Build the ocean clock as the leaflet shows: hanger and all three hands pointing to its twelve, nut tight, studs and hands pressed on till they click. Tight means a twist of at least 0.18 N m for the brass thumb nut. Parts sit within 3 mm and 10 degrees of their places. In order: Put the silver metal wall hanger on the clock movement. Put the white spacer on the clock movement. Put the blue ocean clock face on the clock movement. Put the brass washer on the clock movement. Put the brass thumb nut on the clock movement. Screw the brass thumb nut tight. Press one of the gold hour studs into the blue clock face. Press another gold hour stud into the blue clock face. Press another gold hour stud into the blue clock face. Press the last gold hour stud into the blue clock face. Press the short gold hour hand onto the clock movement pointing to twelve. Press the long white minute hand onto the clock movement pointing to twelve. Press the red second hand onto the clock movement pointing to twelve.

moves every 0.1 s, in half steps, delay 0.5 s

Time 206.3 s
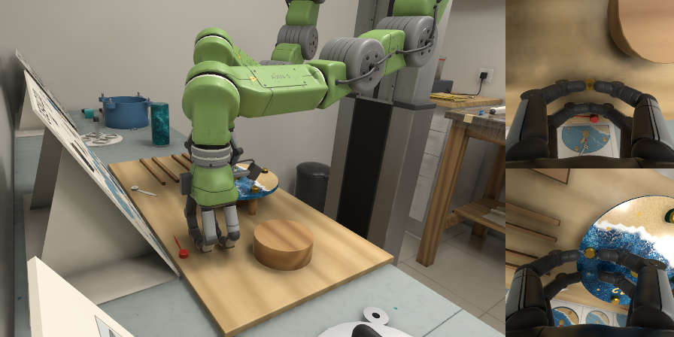C520 R479570435501600500580499440023t518480630i518519631m482519631r482481630e517524500 L484583376500600500547500412009t518512631i518487631m482494631r482505631e546509421

Li500510494r500491494
Lt500495497i500507496m500507496r500493496
Lt500498499i500503499m500503499r500497499
Lt500501500i500499500m500499500r500501500
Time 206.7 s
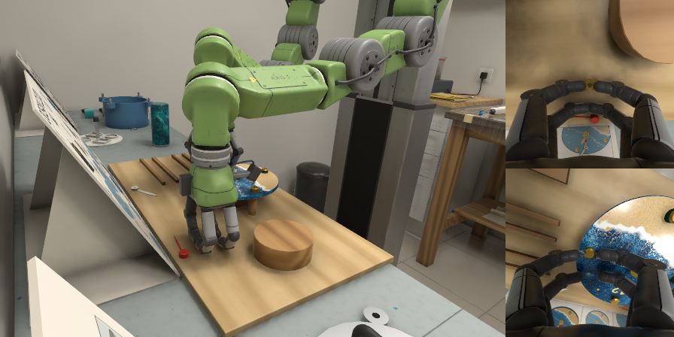C520 R479570435501600500580499440023t518480630i518519631m482519631r482481630e517524500 L484583376500600500547500412009t518512631i518487631m482494631r482505631e546509421

Lt500502500
Lt500503500i500498500m500498499r500502499
L502498502t500503500i500497500m500498499r500502499
Lt500505500i500493500m500493500r500507500
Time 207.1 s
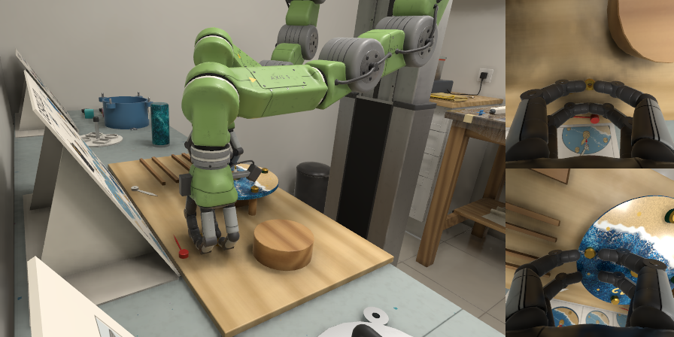C520 R479570435501600500580499440023t518480630i518519631m482519631r482481630e517524500 L484583376500600500546500411009t518512631i518487631m482493631r482505631e546509421

Lt500506500i500492500m500489500r500512500
Lt500503500i500496500m500491500
Li500499500
Li500502500
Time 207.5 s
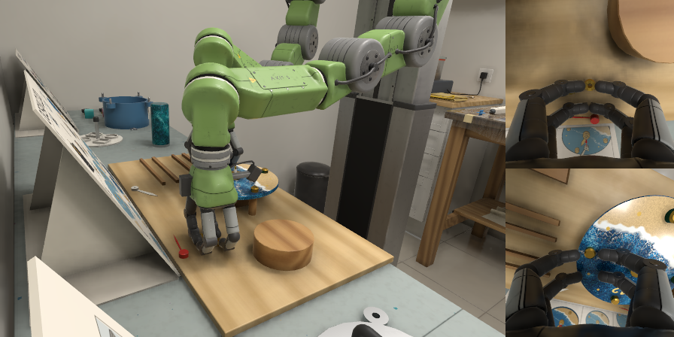C520 R479570435501600500580499440023t518480630i518519631m482519631r482481630e517524500 L484584376500600500546500411013t518515631i518485631m482491630r482507631e546509421

hold
Li500501500
hold
hold
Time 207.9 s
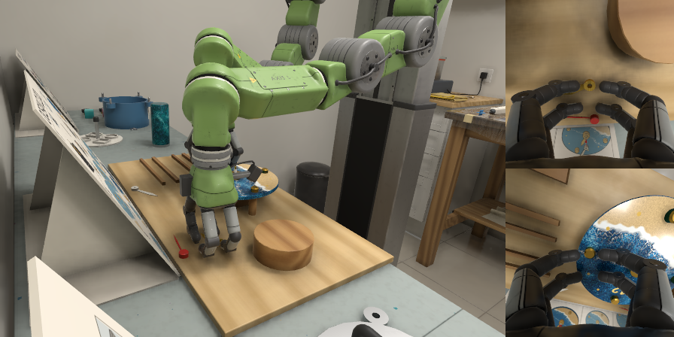C520 R479570435501600500580499440023t518480630i518519631m482519631r482481630e517524500 L484584376500600500546500411024t518519631i518479631m482482630r482518631e546509421

L502494506500528500500e502510502
L503490510500556500500
L503488512500564500500
L503486510500564500500
L503488510500566500500
L503488510500566500500
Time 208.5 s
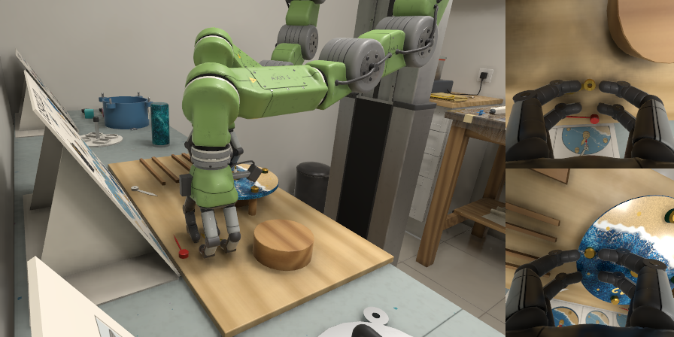C520 R479570435501600500580499440023t518480630i518519631m482519631r482481630e517525500 L484583376500600500538500408022t518519631i518481631m482481631r482519631e546510421

L503490510500566500500
L503488510500564500500
L503488510500562500500
L503488510500554500500
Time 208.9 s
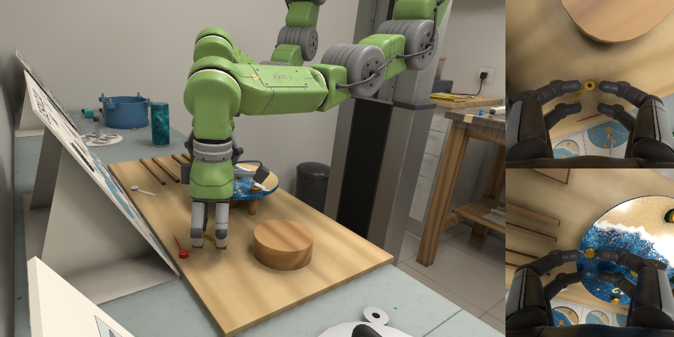C520 R479570435501600500580499440023t518480630i518519631m482519631r482481630e517525500 L484581378500600500490500401022t518519631i518481631m482481631r482519631e548512423

L504492508500532500500
hold
L500498502500502500500
hold
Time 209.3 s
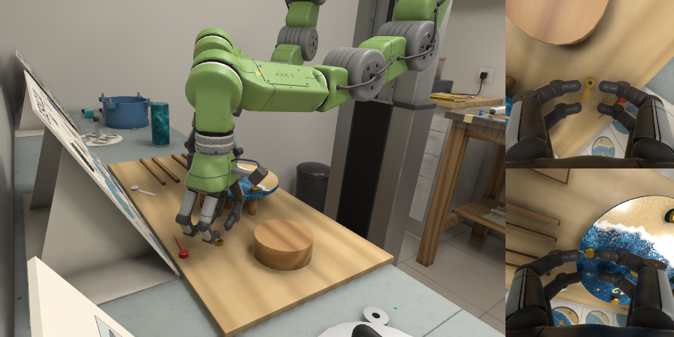C520 R479570435501600500580499440023t518480630i518519631m482519631r482481630e517525500 L485578380500600500440500420022t518519631i518481631m482481631r482519631e549513424

hold
hold
hold
hold
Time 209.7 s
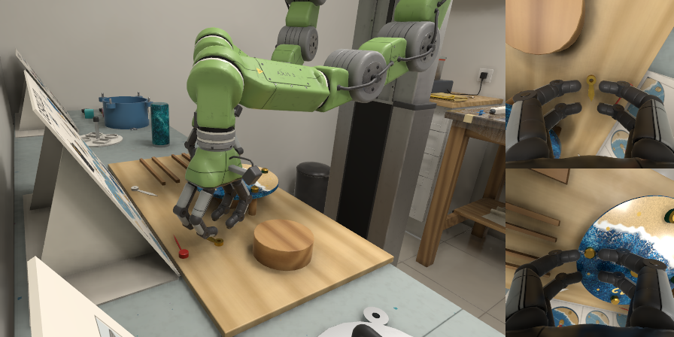C520 R479570435501600500580499440023t518480630i518519631m482519631r482481630e517525500 L485578381500600500432500426022t518519631i518481631m482481631r482519631e549514424

hold
L500514500500494500500
L500528498500490500500
L500530500
L500522500
L502510502
hold
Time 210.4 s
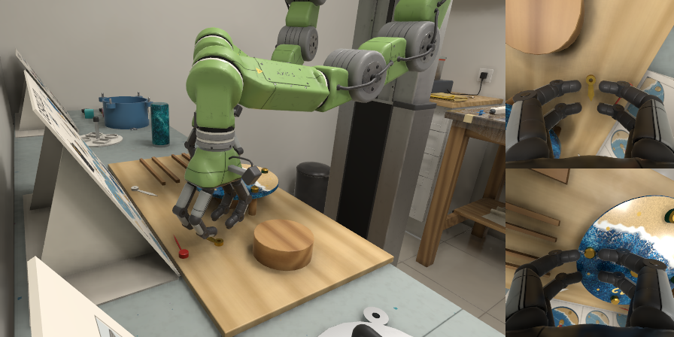C520 R479570435501600500580499440023t518480630i518519631m482519631r482481630e517525500 L485580380500600500434500424022t518519631i518481631m482481631r482519631e549514424

hold
Lt500497500i500503500m500503500r500497500
L500500502t500495500i500505500m500505500r500495500
Li500505500r500495500
